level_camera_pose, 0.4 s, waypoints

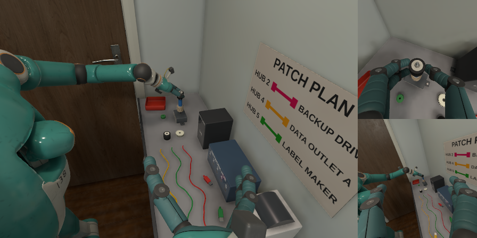R 31 245 183, -4 7 100, 97 25 2, 126, tips 0 -75 146, 12 74 147, -12 74 147. L 3 498 830, 62 66 42, 56 0 -83, 27, tips 0 22 145, 12 -22 147, -12 -22 146. Base. Camera 1411, 0 62 79, 100 0 0
R508561296496507600597525502126t500500500i500500500m500500500 L501624458562566542556500417027t500500500i500500500m500500500 B500500500

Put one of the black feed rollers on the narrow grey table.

L499610456562566543557500418012t500487495i500510497m500510497
